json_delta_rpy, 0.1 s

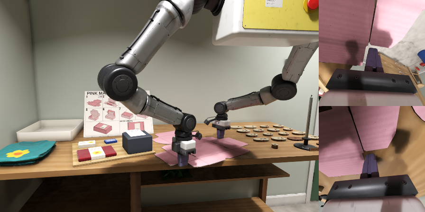R 468 -76 12, 0 0 -100, 91 42 0, 0. L 135 230 11, 0 0 -100, -91 -42 0, 0. Base. Camera -626 418 366, 98 -11 -15, -11 -99 1

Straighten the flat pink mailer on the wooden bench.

{"right": {"position": {"x": -6.2, "y": -2.0, "z": 1.0}}, "left": {"position": {"x": -1.1, "y": -3.0, "z": 0.2}, "grip": 0.01}}
